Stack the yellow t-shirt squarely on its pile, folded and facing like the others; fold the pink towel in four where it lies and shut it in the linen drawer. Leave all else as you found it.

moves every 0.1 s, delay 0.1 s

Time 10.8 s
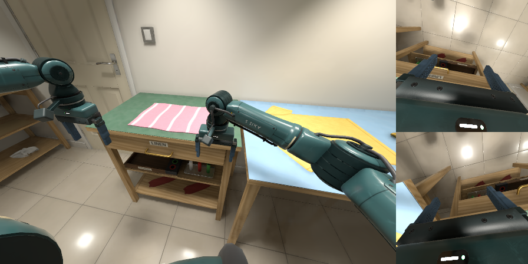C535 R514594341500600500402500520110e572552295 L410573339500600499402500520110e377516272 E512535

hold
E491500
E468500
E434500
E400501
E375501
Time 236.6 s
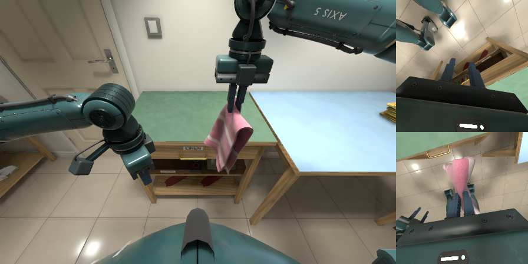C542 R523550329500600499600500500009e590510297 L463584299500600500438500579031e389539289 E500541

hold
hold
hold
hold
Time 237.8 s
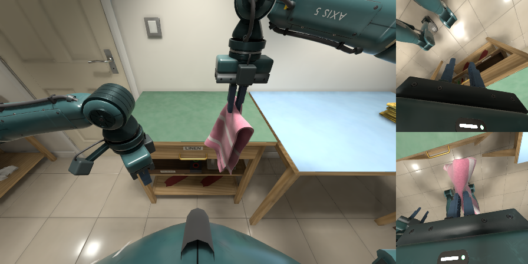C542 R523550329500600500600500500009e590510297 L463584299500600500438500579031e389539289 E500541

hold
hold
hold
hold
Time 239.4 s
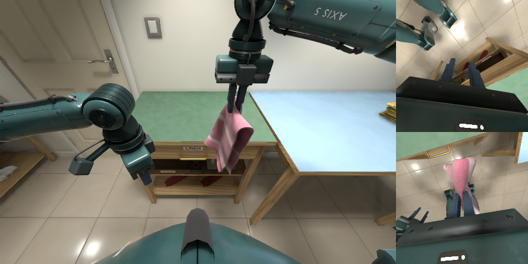C542 R523550329500600500600500500009e590510297 L463584299500600500438500579031e389539289 E500541

hold
hold
hold
hold
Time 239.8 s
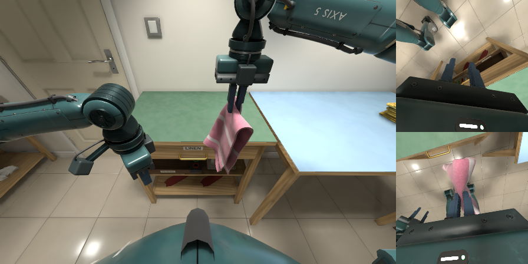C542 R523550329500600500600500500009e590510297 L463584299500600500438500579031e389539289 E500541

hold
hold
hold
hold
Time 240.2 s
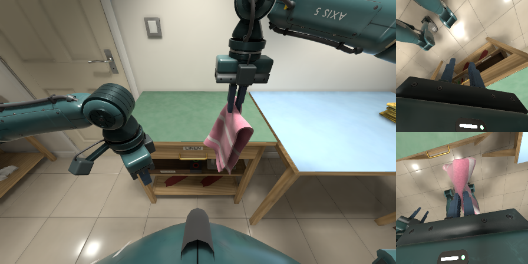C542 R523550329500600500600500500009e590510297 L463584299500600500438500579031e389539289 E500541

hold
hold
L504505504503502501500
L509511508505504502500
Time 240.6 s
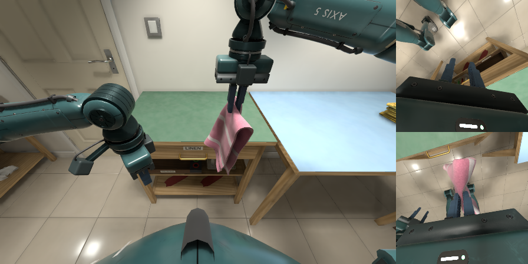C542 R523550329500600500600500500009e590510297 L463584299500600500438500579031e389539289 E500541

L511515510507505502500
L512515511508505503500
L512516513509506503500
L513517514509507503500
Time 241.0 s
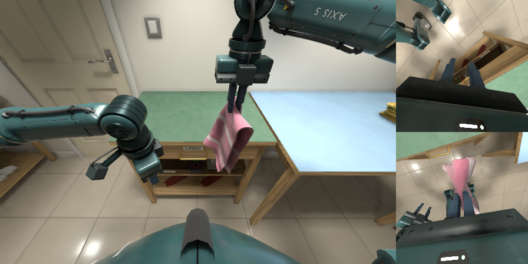C541 R523550329500600500600500500009e590510297 L468591303496599511445489583031e396541295 E500541

L513518515509507503500
L513518515510507503500
L513518516511507503500
L513519517511508503500
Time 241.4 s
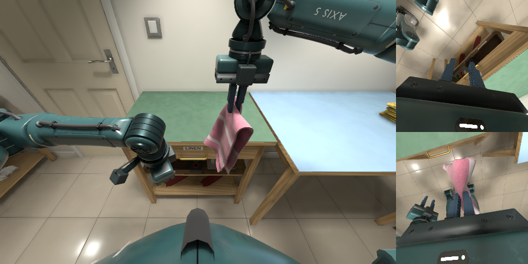C542 R523550329500600500600500500009e590510297 L473597309494597522453477585031e401544298 E500541

L512519518511508504500
L512519519511508504500
L511518519511508504500
L511518519511508504500
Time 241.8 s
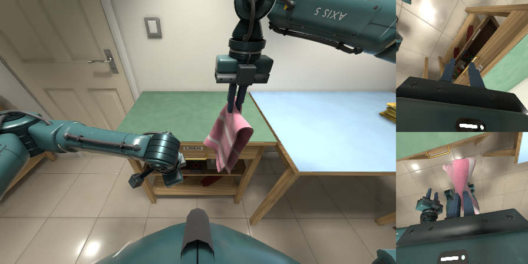C542 R523550329500600500600500500009e590510297 L479606317492591540466460585031e409548302 E500541

L510518520512508503500
L509518520512509503500
L508518519511509504500e512504504
L508517520511508504500
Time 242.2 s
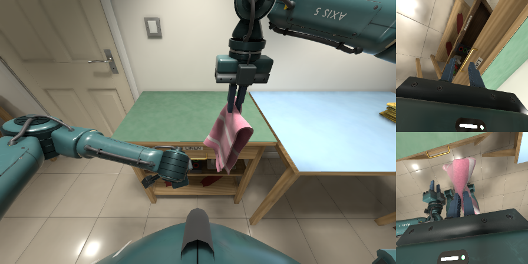C542 R523550329500600500600500500009e590510297 L482613324493584554477446581031e413551303 E500541

L507516520512508504500
L505516519512508504500
L504516519511508504500
L504515519510508503500
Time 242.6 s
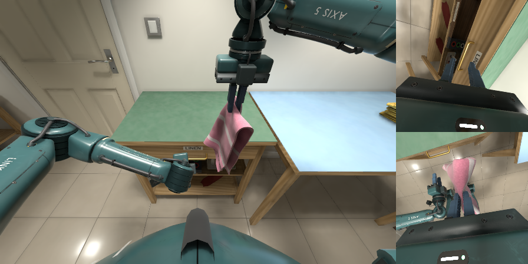C542 R523550329500600500600500500009e590510297 L485621334495572569491431571031e418554305 E500541

L502515518508506502500
L501514518506504501500
L500514516503502501500
L500513515
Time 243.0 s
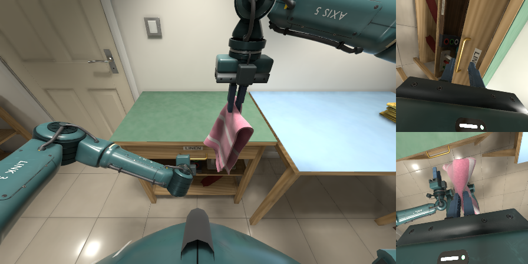C542 R523550329500600500600500500009e590510297 L486627341499564577499423564031e420558304 E500541

L500512515
L500511514e504501501
L500510513
L499508511
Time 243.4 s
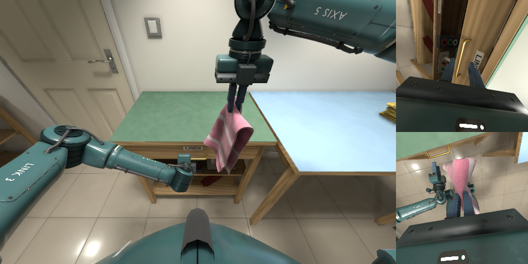C542 R523550329500600500600500500009e590510297 L486632347499564577500423564031e421559304 E500541

L499505507
L500502502
hold
hold
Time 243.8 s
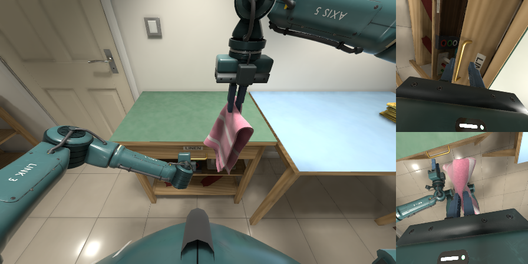C542 R523550329500600500600500500009e590510297 L486634350499564577499423564031e422560304 E500541

L500505505
L501510510
L501513512
L501512513499500500500
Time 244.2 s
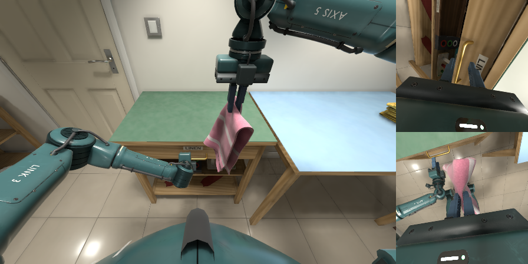C542 R523550329500600500600500500009e590510297 L486638353499564577499423564031e423562304 E500541

L500512512
L500511512
L500509510
L500507509
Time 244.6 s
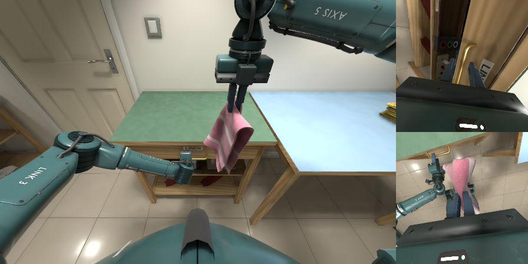C542 R523550329500600500600500500009e590510297 L486642357499565576499424565031e425563304 E500541

L500506507
L500504506
L500502503
hold
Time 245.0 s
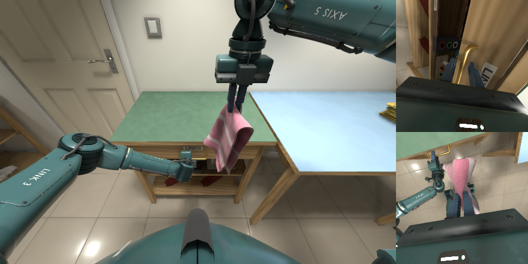C542 R523550329500600500600500500009e590510297 L486644360499565576499424565031e426565304 E500541

hold
L500499500500500500468
hold
hold
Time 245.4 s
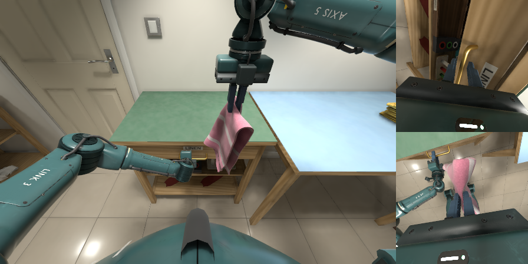C542 R523550329500600500600500500009e590510297 L486644360499565576499424565021e427565304 E500541

hold
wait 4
L500500498
L500500492
L500500485
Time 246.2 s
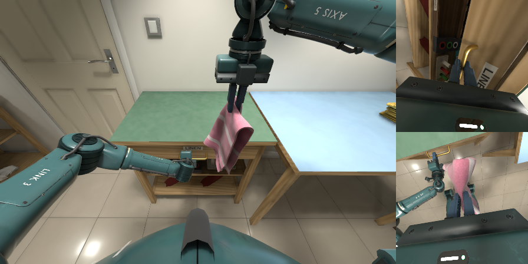C542 R523550329500600499600500500009e590510297 L486644360499565576500424565009e426565304 E500541

L500500480
L500500478
L500500478
L501500476
